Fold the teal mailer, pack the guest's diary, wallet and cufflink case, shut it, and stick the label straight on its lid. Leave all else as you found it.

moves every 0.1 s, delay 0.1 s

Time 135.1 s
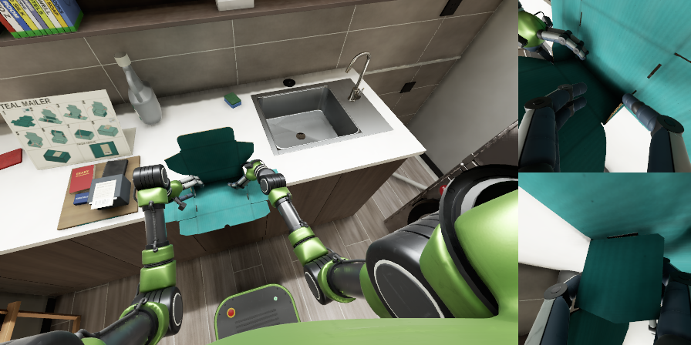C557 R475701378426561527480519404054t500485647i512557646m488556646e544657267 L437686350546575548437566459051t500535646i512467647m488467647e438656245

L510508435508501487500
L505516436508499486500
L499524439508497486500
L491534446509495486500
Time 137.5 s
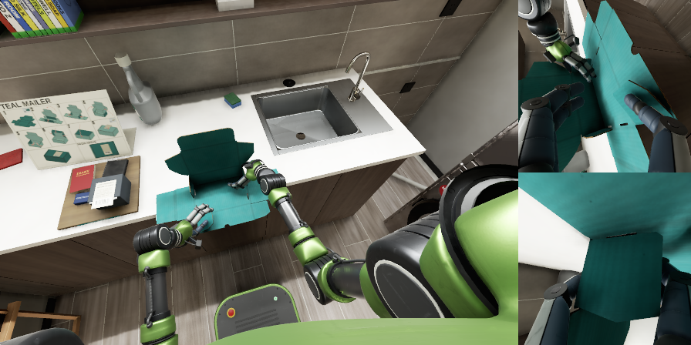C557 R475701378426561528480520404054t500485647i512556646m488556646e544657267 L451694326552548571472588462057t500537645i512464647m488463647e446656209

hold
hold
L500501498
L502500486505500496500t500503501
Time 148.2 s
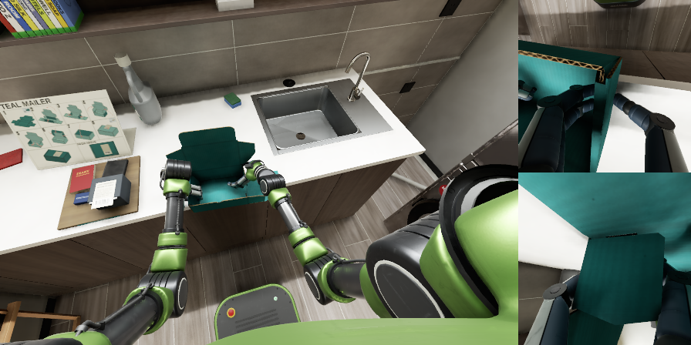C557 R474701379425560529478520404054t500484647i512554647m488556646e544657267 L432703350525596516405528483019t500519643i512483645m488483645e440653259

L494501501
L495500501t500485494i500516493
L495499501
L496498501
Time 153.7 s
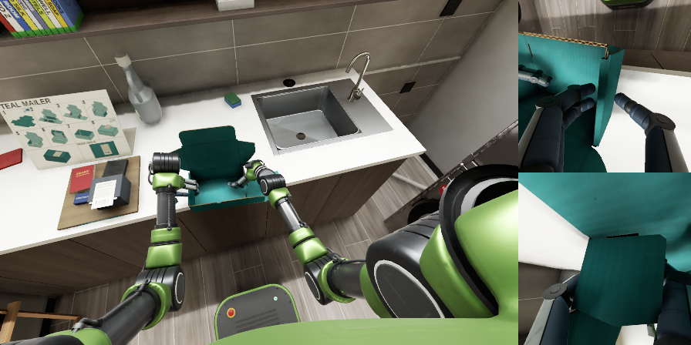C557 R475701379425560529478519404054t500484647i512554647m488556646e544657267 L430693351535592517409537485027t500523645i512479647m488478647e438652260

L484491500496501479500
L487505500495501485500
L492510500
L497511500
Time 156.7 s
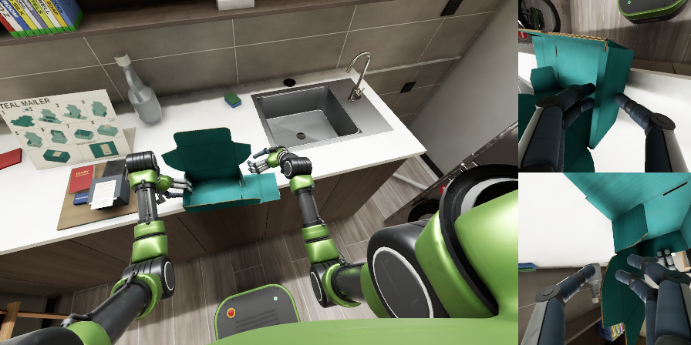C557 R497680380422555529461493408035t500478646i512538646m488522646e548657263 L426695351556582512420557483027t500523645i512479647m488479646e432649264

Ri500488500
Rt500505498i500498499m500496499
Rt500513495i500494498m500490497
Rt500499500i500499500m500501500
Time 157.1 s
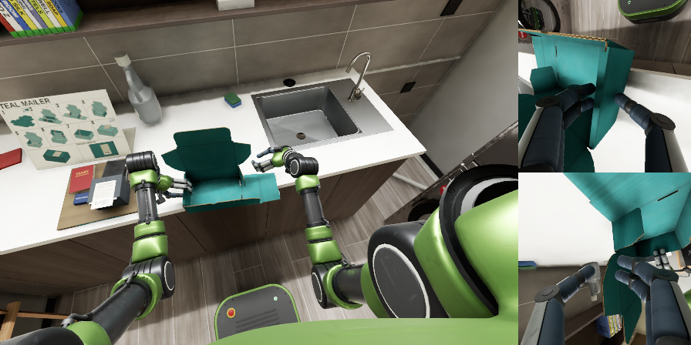C557 R500679380421555528462493408030t500477646i512526646m488522646e548657262 L426695351556582512420557483027t500523645i512479647m488479646e432649264

Rt500501500i500495500m500499500
R501499497t500492503i500497501m500505502
Ri500498501
hold
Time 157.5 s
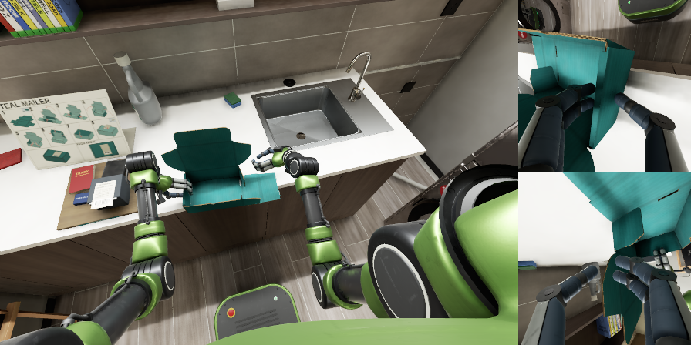C557 R500679379421555528462493408023t500481644i512523646m488519646e548657262 L426695351556582512420557483027t500523645i512479647m488479646e432649264

hold
hold
L499491499
L497483499
L492479502500502500500
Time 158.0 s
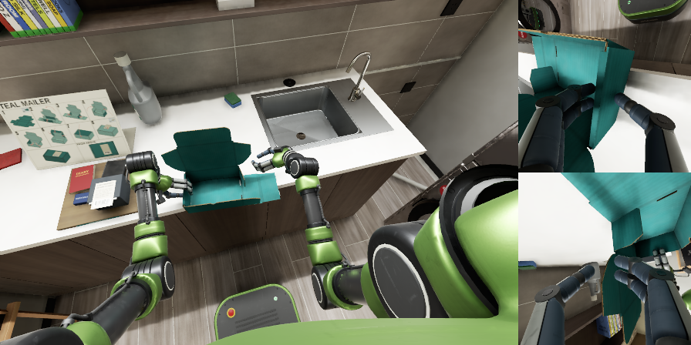C557 R500679379421555528462493408028t500477646i512522647m488521647e548657262 L426695351556582512420557483027t500523645i512479647m488479646e432649264

L487484504500503500500
L484492506500505500500
L485500505500505500500
L490505503
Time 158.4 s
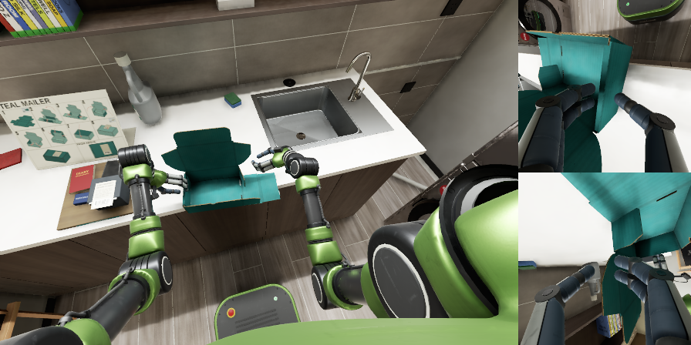C557 R500679379421555528462493408028t500477646i512522647m488521647e548657262 L422689352557582510419557486027t500523645i512479647m488479646e430648267

L495508501
L499509499
L500511499
L501513499
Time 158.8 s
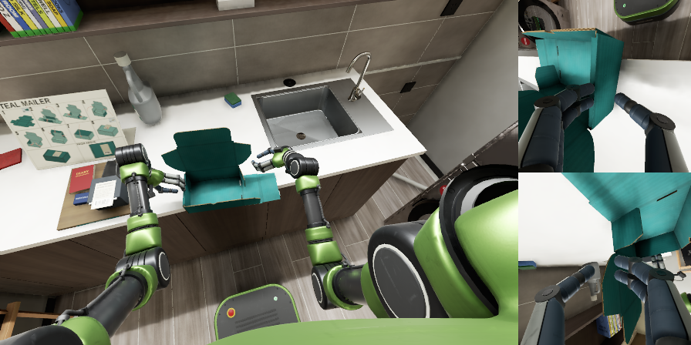C557 R500679379421555528462493408028t500477646i512522647m488521647e548657262 L420690353557582508419558489029t500523645i512477647m488477647e429647269

L501515499
L502515499i500506500m500505500
Lm500508500
Li500510499m500510499
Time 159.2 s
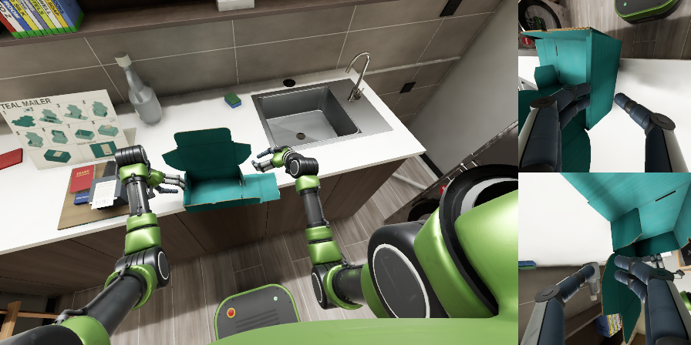C557 R500679380421555528462493408028t500477646i512522647m488521647e548658263 L419692354558581509420559489034t500523645i512471647m488471647e428647270

Li500512499m500512499
Li500514499m500513499
Li500515499m500514499
Li500516498m500516498
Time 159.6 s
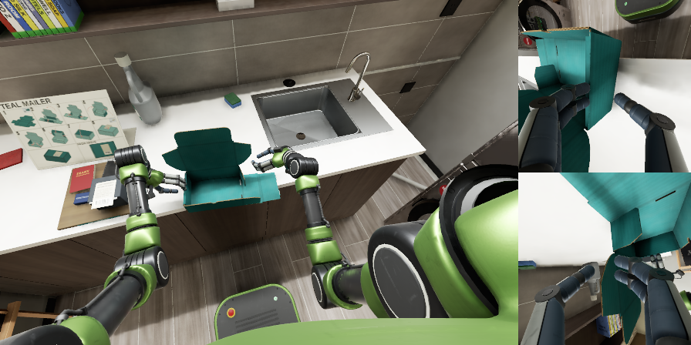C557 R499679380421555528462493408028t500477646i512522647m488521647e548658263 L419692354559581509420559489035t500523645i512471647m488471647e427647270

Lt500498501i500508499m500509499
L503506498t500496500i500503499m500503499
L502499498t500496500i500502499m500502499
L503492498t500495500i500501500m500502500
L503485498t500495500m500501500
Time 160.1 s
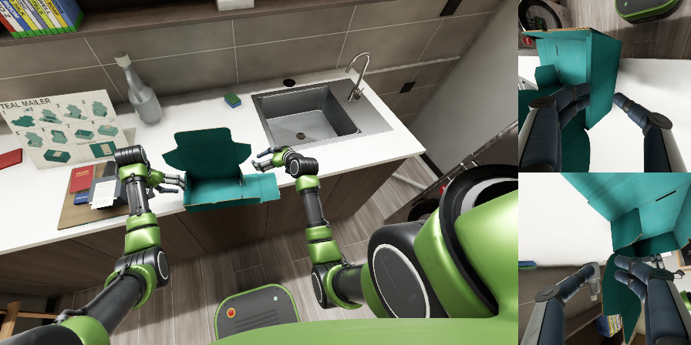C557 R499679380421555528462493408028t500477646i512522647m488521647e548658263 L419692354558581509420559489032t500520645i512472647m488472647e428647270

L505480498504490499500t500495500
L508479498508478496500t500495500
L512481499509466492500t500495500
L515483501507461488500t500495500
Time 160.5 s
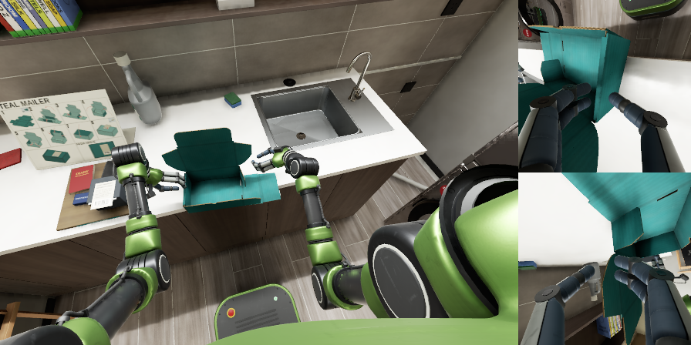C557 R500679379421555528462493408028t500477646i512522647m488521647e548657261 L420687353557581513421559485025t500515645i512472647m488473647e429648266

L517486503504458485500t500495500
L518490505500458483500t500495500
L520494506497458482500t500499499i500502499m500502499
L522499505494458482500t500493496i500508498m500508498
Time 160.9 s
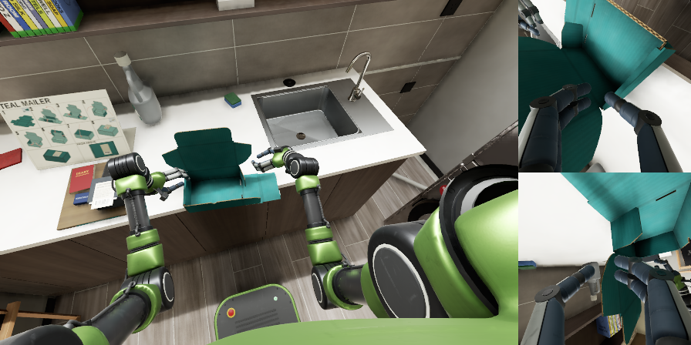C557 R500679379421555528462493408028t500477646i512522647m488521647e548657262 L426681355553570549448572454018t500508646i512472647m488473647e432652257

L523505505492458482500t500498500i500505500m500505500
L523510504490458481500i500504501
L523516504488459481500i500503501m500503501
L521520504486461482500i500504500m500504500
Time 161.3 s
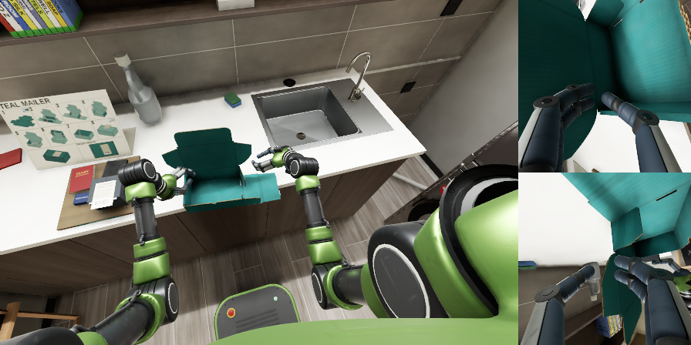C557 R500679379421555528462493408028t500477646i512522647m488521647e548657262 L433682358537565566492573432010t500505645i512478646m488478646e436654252

L518523503484463483500i500505500m500505500
L516524503483465483500i500505500m500505500
L513525502482467485500i500505500m500504500
L511525502481470486500i500505500m500505500
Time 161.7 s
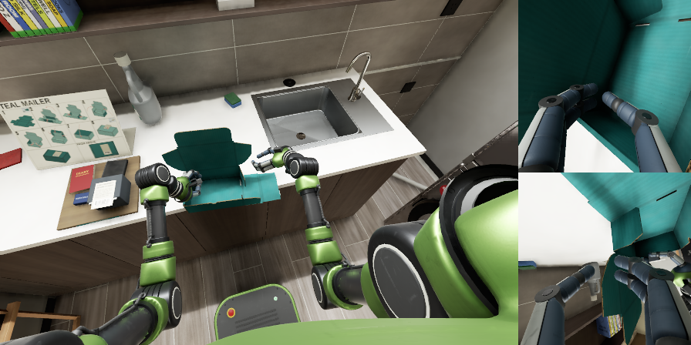C557 R500679379421555528462493408028t500477646i512522647m488521647e548657262 L440689359521571567539557428006t500505645i512483647m488483646e438655251

L509524503480473487500i500505500m500505500
L508522503480476488500i500505500m500505500
L505520502485483492500i500505500m500505500
L502517501i500505500m500505500
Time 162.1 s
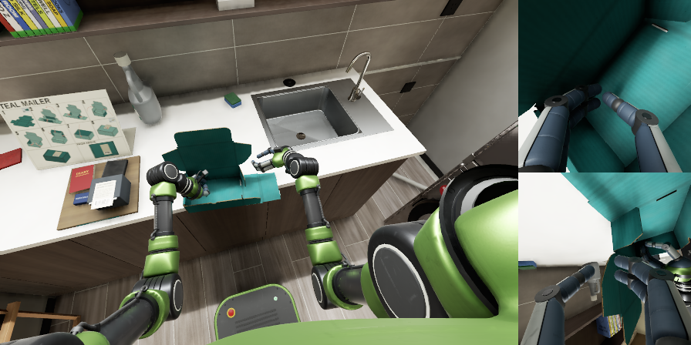C557 R500679379421555528462493408028t500477646i512522647m488521647e548657262 L443697360512582556567535434001t500505645i512487647m488487647e438653256

L500515499497497499500i500505500m500505500
L500513499i500505500m500505500
L500512498t500492496i500506497m500506497
L500512499t500484491i500512494m500512494
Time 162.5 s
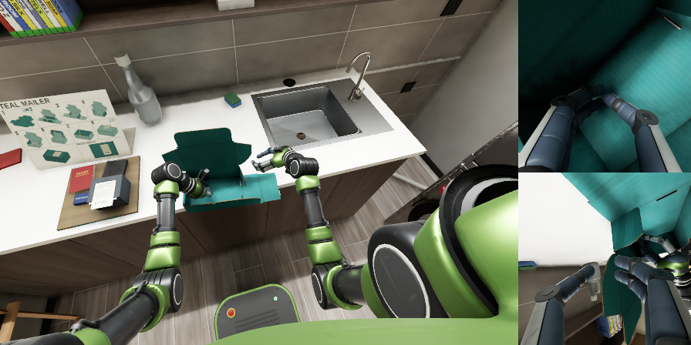C557 R500679379421555528462493408028t500477646i512522647m488521647e548657262 L444704360510587549576525439000t500505645i512493647m488493647e437652258

L500512498t500480488i500515492m500515492
Lt500488494i500510495m500510496
L501511497499500499500t500496498i500504498m500505499
Lt500503501i500499500m500500502
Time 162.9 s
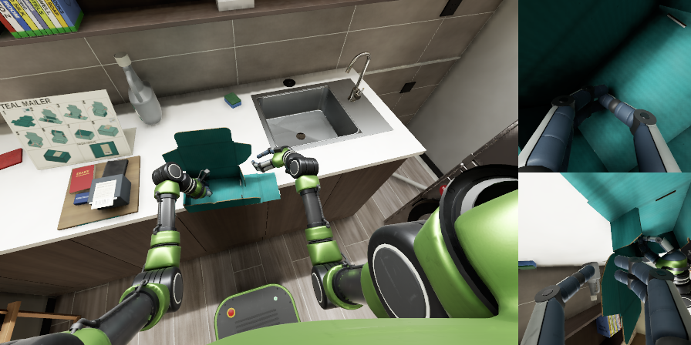C557 R500679380421555528462493408028t500477646i512522647m488521647e548658263 L443705362510586550575526440000t500500643i512496645m488495644e437652260

Lm500500502
R500500500499501500500
R499505499491506499500
R499512497481514499500
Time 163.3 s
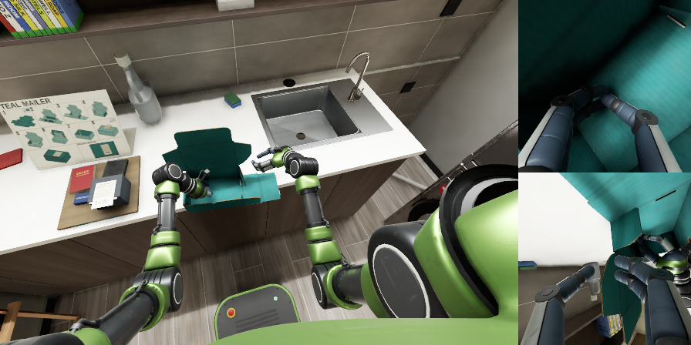C557 R500679380421555528462493408028t500477646i512522647m488521647e548658263 L443705362510586550576526440000t500503643i512494646m488494644e437652260

R498518496472521498500
R498522495468525498500
R498523496466526497500
R499523496466526497500
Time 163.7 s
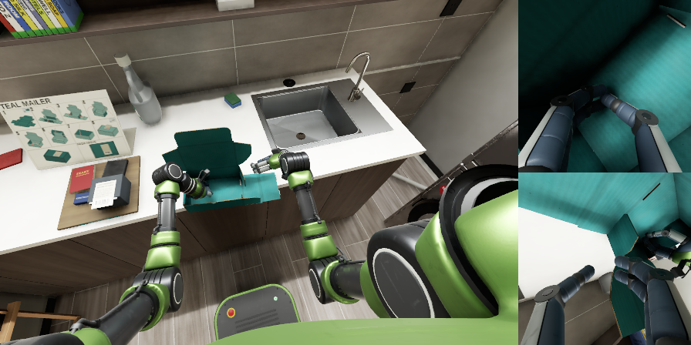C557 R499686378429564527442466426028t500477646i512522647m488521647e547657266 L443705362510586550576526440000t500503643i512494646m488494644e437652260

R499522496466525497500
R499522495467524497500
R498521496469523497500 Lt500499501i500501500m500501502
R498520495470522498500
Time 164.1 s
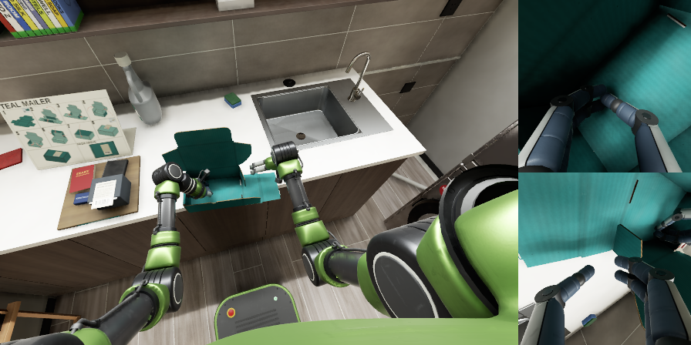C557 R499694377437575519424446465028t500477646i512522647m488521647e543655276 L443705362510586550576526440000t500503643i512494646m488494644e437652260

R490514490478519499500
R480507482487515500500
R469501479496513501500
R465499480499512501500
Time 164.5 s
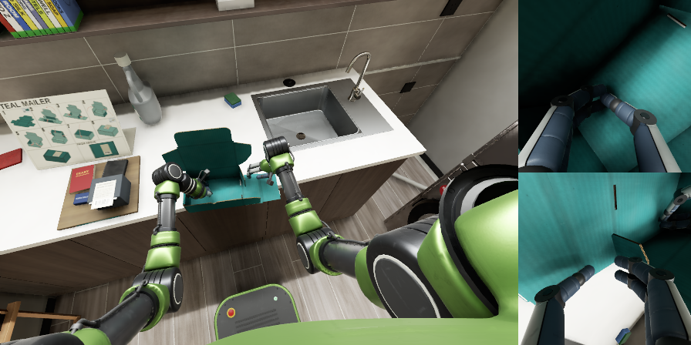C557 R495699372441580514419441496028t500477646i512522647m488521647e540653283 L443705362510586550576526440000t500502644i512494646m488494644e437652259

R462499486500512502500
R462500493500511502500
R466501500500509502500
R471501506500507501500
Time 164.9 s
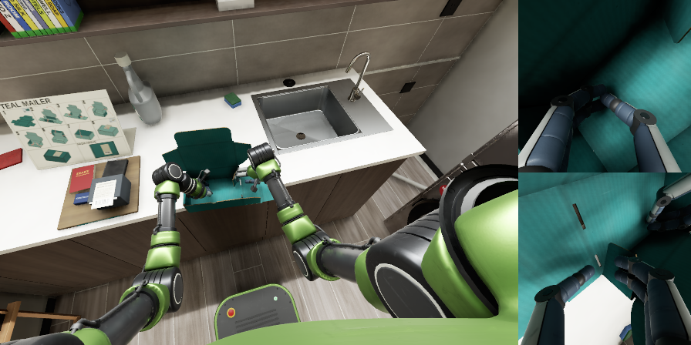C557 R482699369442579523421440508027t500477646i512522647m488521647e537654280 L443705362510586550576526440000t500502644i512494646m488494644e437652260

R476501511499506501500m500501500
R479501512499505501500
R485501510500504501500m500502500
hold
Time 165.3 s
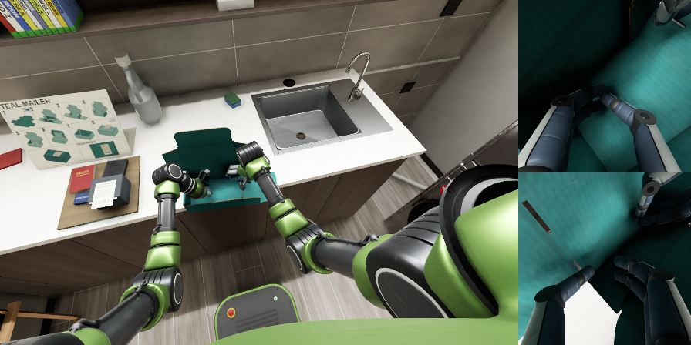C557 R474699372443578526422439514027t500477646i512522647m488521646e533652284 L443705362510586550576526440000t500502644i512494646m488494644e437652260

R497500502
R499499501m500505502
R502490498m500506502
R506479494m500507502
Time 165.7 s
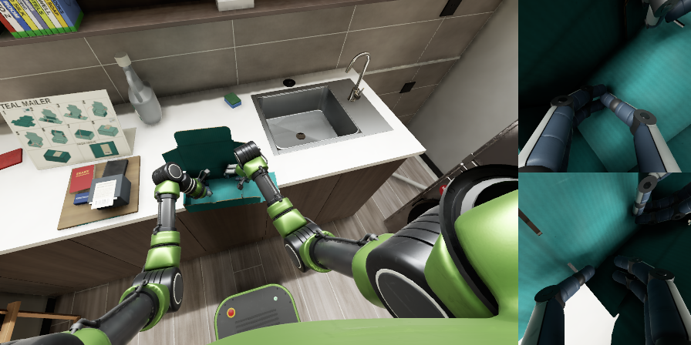C557 R473699373443578527422438514026t500477646i512522647m488519645e532651285 L443705362510586550576526440000t500502644i512494646m488493644e437652260

R509468490m500506502
R511465486
R511465478502501501500
R511468468505502502500m500498500
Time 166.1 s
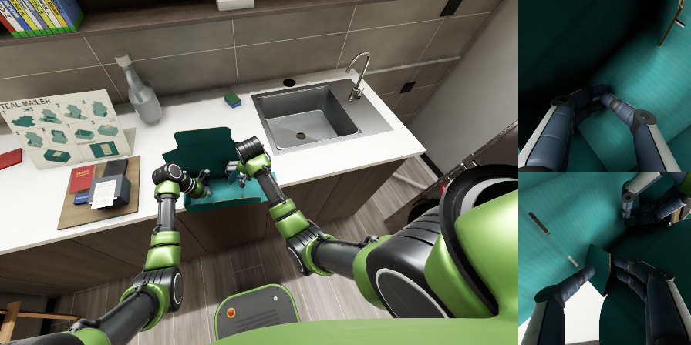C557 R476689369443578528423438514029t500477646i512522647m488525648e534652283 L443705362510586550576526440000t500502644i512494646m488494644e437652259

R515474458506504502500m500497499
R520482451504506500500
R527492448501506499500
R531502449499506498500
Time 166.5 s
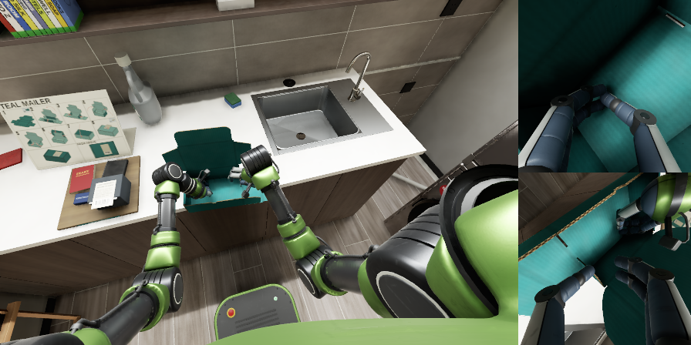C557 R481680355444575535424437515028t500477646i512522647m488523647e540656271 L443705362510586550575526440000t500502644i512494646m488494644e437652260

R535512453498505498500
R537521458498505498500
R537530467498505498500
R536537476497506497500
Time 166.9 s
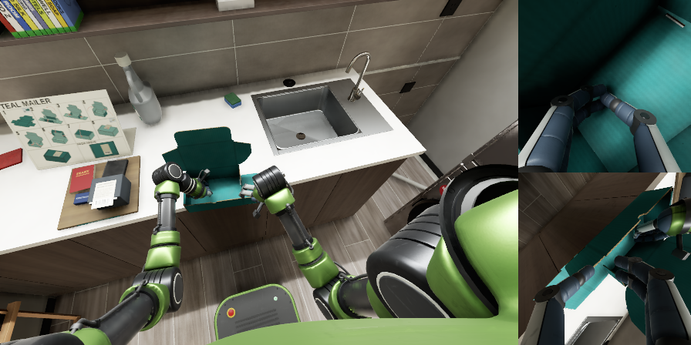C557 R491683341448577537424438520028t500477646i512522647m488522647e549658254 L443705362510586550575526440000t500502644i512494646m488494644e437652260

R531540489495506496500
R524540500493506495500
R512529517494501495500
R501514532497495497500
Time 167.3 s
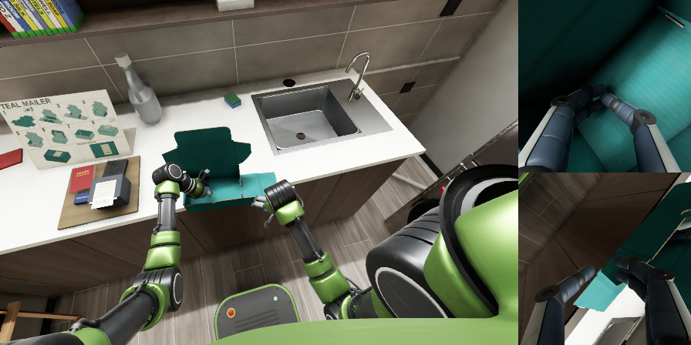C557 R503698335454581536423443529028t500477646i512522647m488522647e554657245 L443705362510586550575526440000t500502644i512494646m488493644e437652260

R490502542500490499500
R481497543501488500500
R472496539502484501500
R466496533502479502500
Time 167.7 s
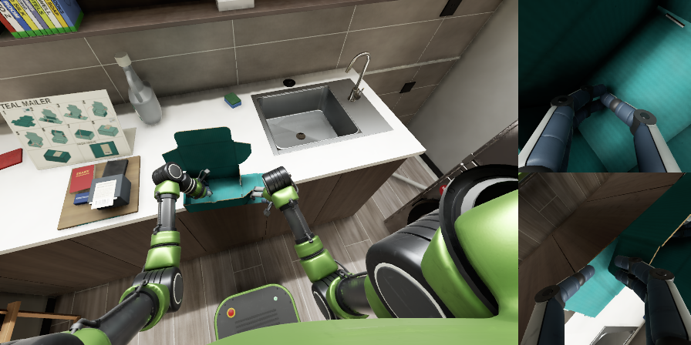C557 R501700346452582531420445523028t500477646i512522647m488522647e548658256 L443705362510586550576526440000t500502644i512494646m488494644e437652260

R461498522502475502500
R458499512502473501500
R461500499501478501500
R468500490500484500500
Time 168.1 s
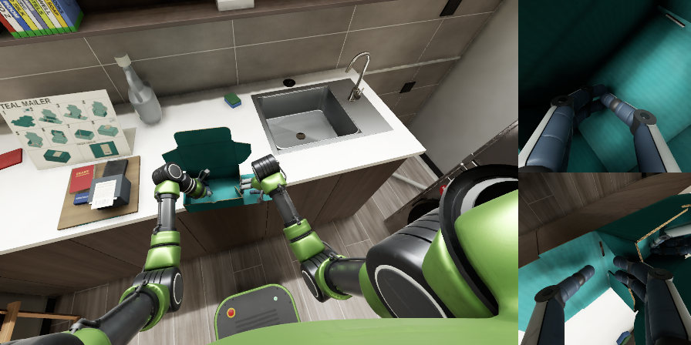C557 R487699355443581516418443496027t500477646i512521647m488522647e542657269 L443705362510586550576526440000t500502644i512494646m488494644e437652260

R474501483500490500500i500502500
R478501481500493500500
R485501485500495501500i500502500
R492500492i500502500
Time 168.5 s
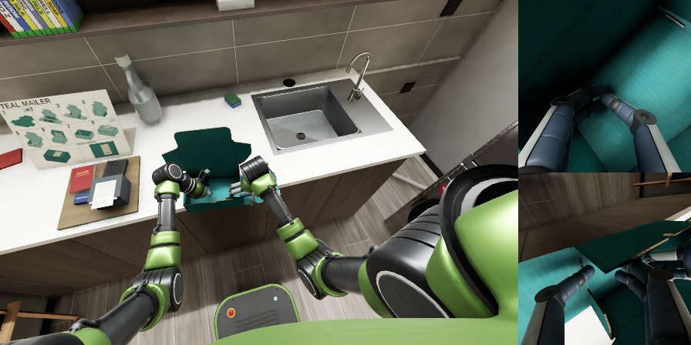C557 R478699350442581508419443485027t500477646i512522646m488522647e540656270 L443705362510586550576526440000t500502644i512494646m488494644e437652260

hold
R500499499
R502490503
R504479507
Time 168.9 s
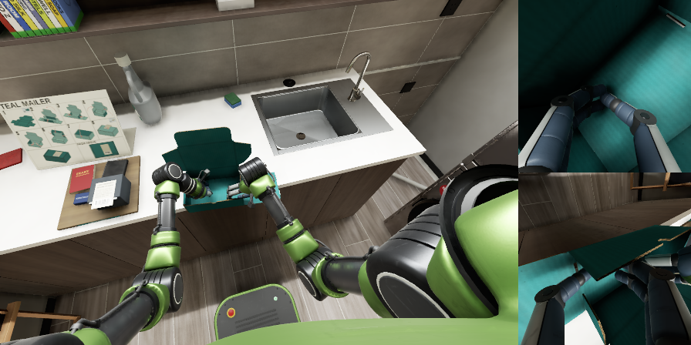C557 R476699349441580507420442484028t500477646i512522646m488522647e540656270 L443705362510586550576526440000t500502645i512494646m488494644e437652259

R506468511
R507466511
R505474509
R503485505i500499500
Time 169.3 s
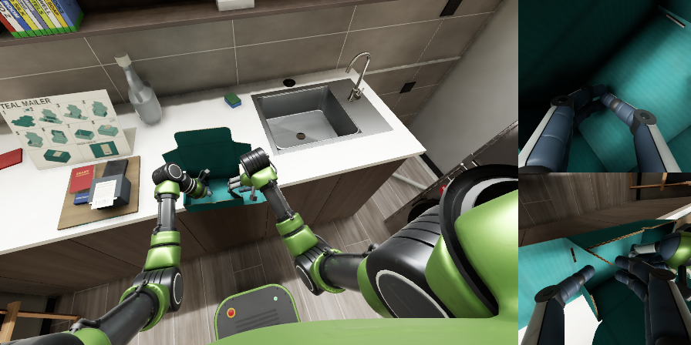C557 R478690352441580508420442484028t500477646i512523646m488522647e539656273 L443705362510586550576526440000t500502645i512494646m488494644e437652260

hold
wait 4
R499500500
R499501501
hold
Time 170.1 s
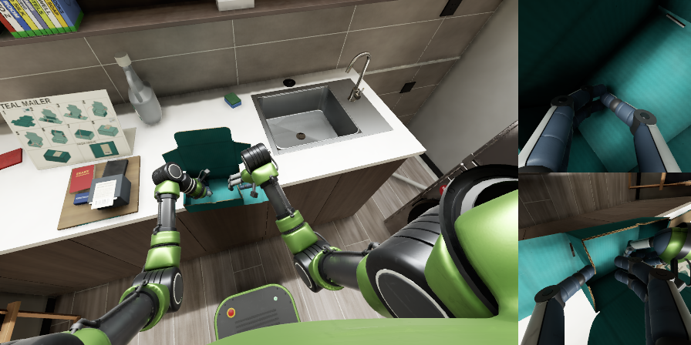C557 R479686353441580507420442484028t500477646i512522646m488522647e538655274 L443705362510586550576526440000t500502645i512494646m488494644e437652260

hold
hold
R517492492497505507500
R535487483492511514500
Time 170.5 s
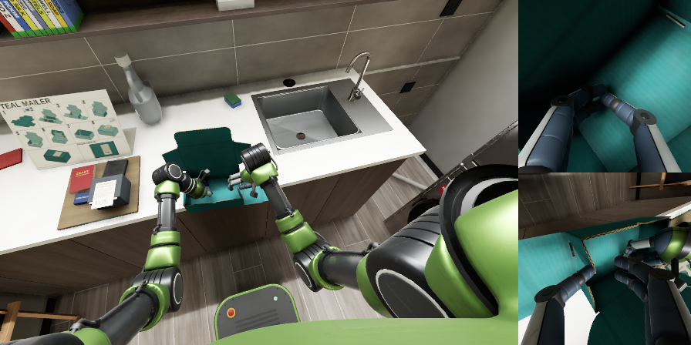C557 R479687353441580507420442484028t500477646i512522646m488522647e538655274 L443705362510586550576526440000t500502645i512494646m488494644e437652260

R549494472483518522500
R550510465476522527500
R541530462471526529500
R531545463470529530500
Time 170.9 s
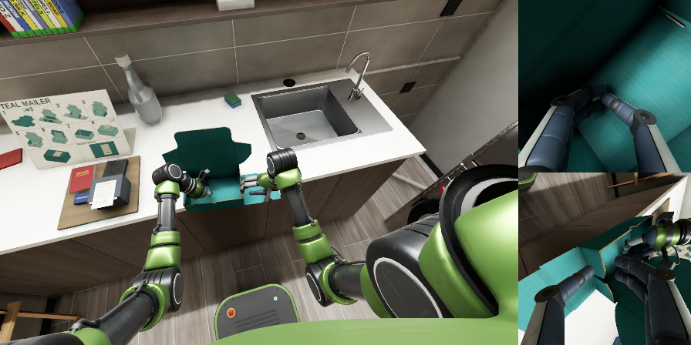C557 R492685345426567508433426508028t500477646i512522646m488522647e546657264 L443705362510586550576526440000t500502645i512494646m488494644e437652260

R521555465469530530500
R514559468469531530500
R510559473468532531500
R507556480467534531500
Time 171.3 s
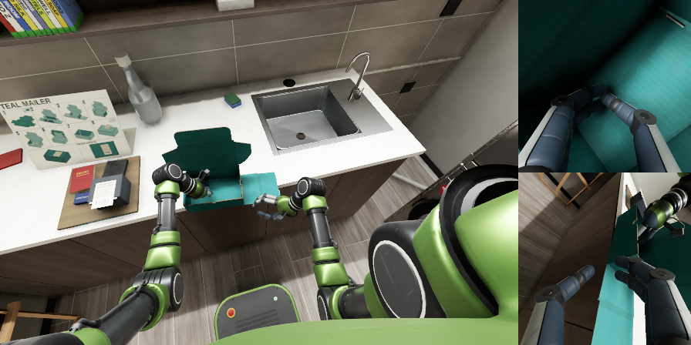C557 R500701333410540517474419553028t500477646i512522646m488522647e549658248 L443705362510586550575526440000t500502645i512494646m488494644e437652260

R506549491466534531500
R505541503466534530500
R507528522467532529500
R508515538469530527500
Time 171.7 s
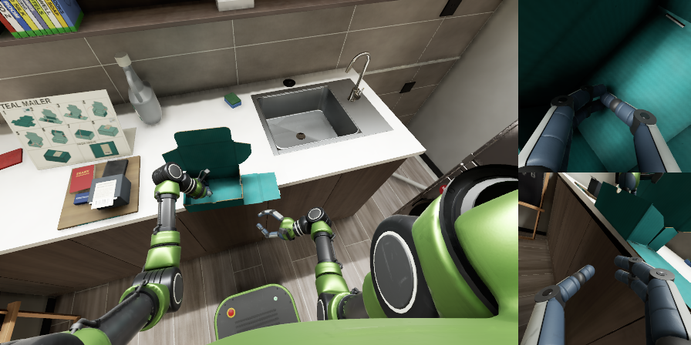C557 R502718330411517543528447580028t500477646i512522646m488522647e548657246 L443705362510586550576526440000t500502645i512494646m488493644e437652260

R508501547475524522500
R507491547481517516500
R505479533490509509500
R502469519
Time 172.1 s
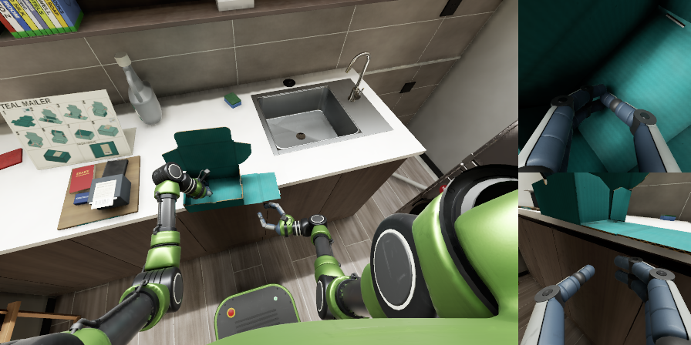C557 R506721344424511564563486577028t500477646i512522646m488522647e549658256 L443705362510586550576526440000t500502645i512494646m488494644e437652260

R500463507500500500500
R499462503504497498500
R498466502512490493500
R497471503521482488500
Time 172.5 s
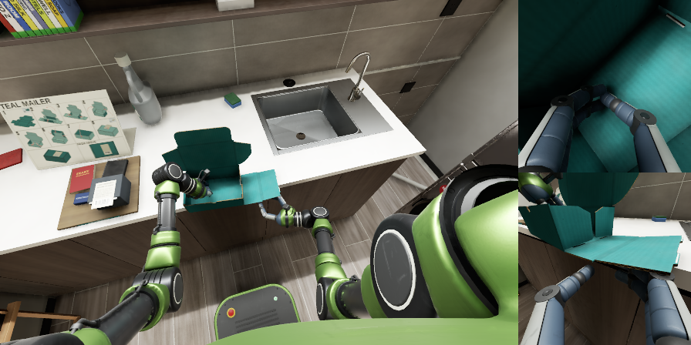C557 R506711349426511566565491575028t500477646i512522646m488522647e549658253 L443705362510586550576526440000t500502645i512494646m488494644e437652260

R496476504528476484500
R495478504530474482500
R491479505531476479500
R486480506531480476500
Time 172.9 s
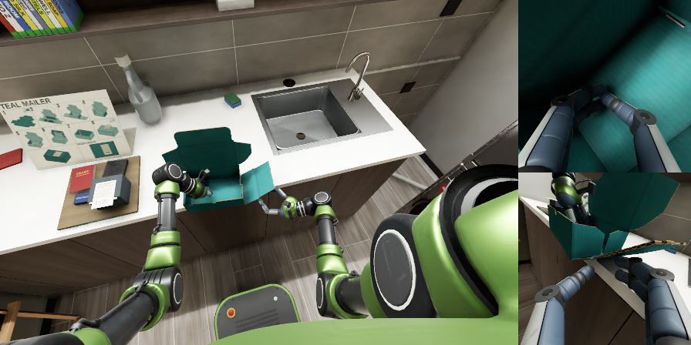C557 R505700350413508548541459581028t500477646i512522646m488522647e549658257 L443705362510586550576526440000t500502645i512494646m488494644e437652260

R481480506532485473500
R478481507532489472500i500500501
R476483509530492474500
R475487512527493476500
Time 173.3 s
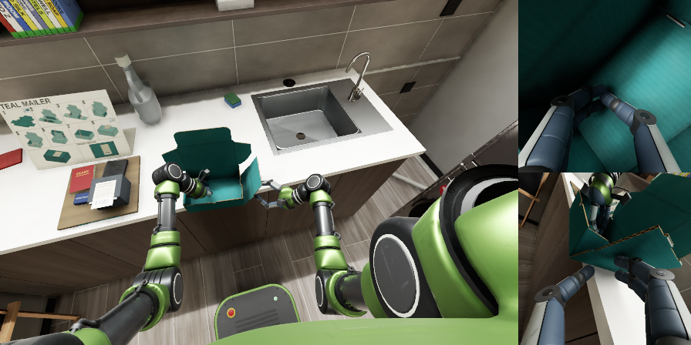C557 R500695351408519535511427567028t500477646i512522646m488522647e549658258 L443705362510586550576526440000t500502645i512494646m488494644e437652260

R475490514523493479500
R475492514520493481500
R475493514519493483500i500502500
R476494513518492483500
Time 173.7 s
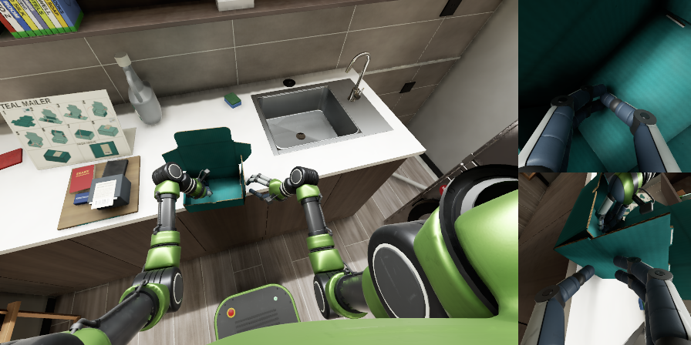C557 R491690356413535535479410538027t500477646i512521647m488522647e548658258 L443705362510586550576526440000t500502645i512494646m488494644e437652260

R479496511515490480500
R481498509511488477500i500505502
R484500506507486473500i500507503
R487502504504486471500i500507503
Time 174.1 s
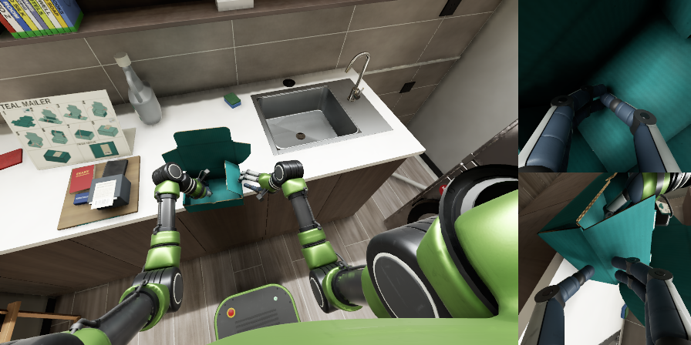C557 R485689360419548533456412518026t500477646i512518645m488522647e546658263 L443705362509586550576526440000t500502645i512494646m488493644e437652260

R489503502503485470500i500505502
R491504501502485470500
R492506499502485469500
R493509498503485469500
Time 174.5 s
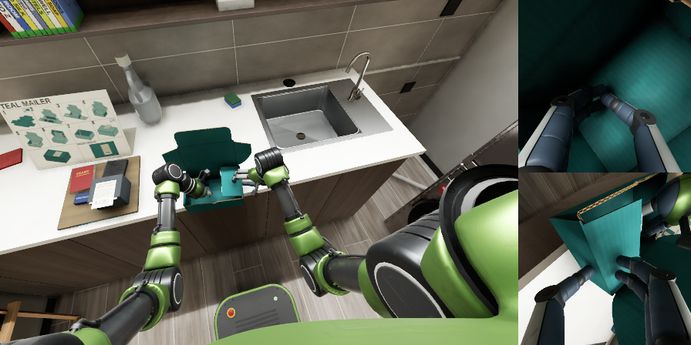C557 R482689361434572523427432503030t500477646i512525647m488522647e541656273 L443705362510586550576526440000t500502645i512494646m488494644e437652260

R494513497503485469500i500498500
R495515496503486471500i500497500
R496522496499489478500i500495500
R498528498496493486500i500493500
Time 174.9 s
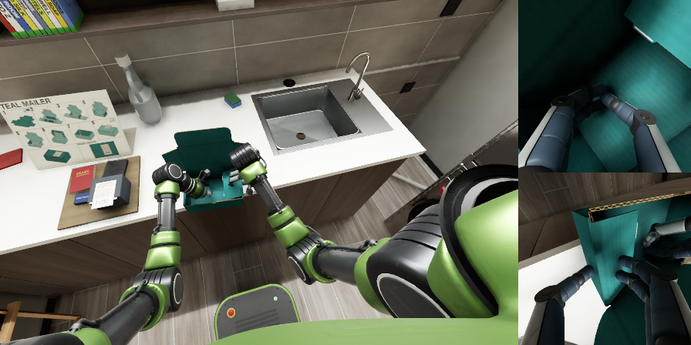C557 R480692361460590517409461486032t500477646i512528648m488523647e533653279 L443705362510586550576526440000t500502645i512494646m488494644e437652260

R500530500493497493500t500501499i500494499m500499500
R500529500492499496500t500502499i500494499
R501521500i500494498
R501512500496501499500m500498500
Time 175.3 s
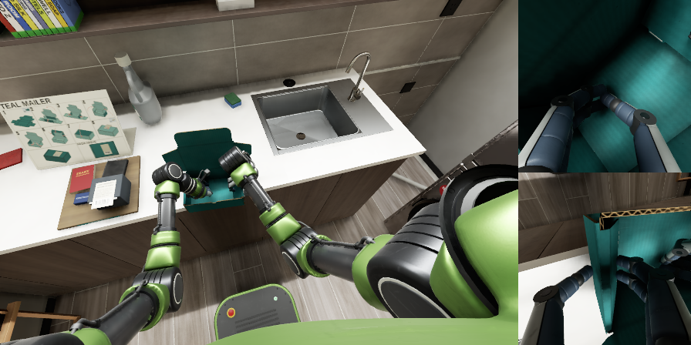C557 R480701360471595509406473482030t500476645i512524648m488523647e529652283 L443705362510586550576526440000t500502645i512494646m488494644e437652260

Rt500502500
R500502499m500499500
Rt500502500
Rt500501500i500498500m500495500
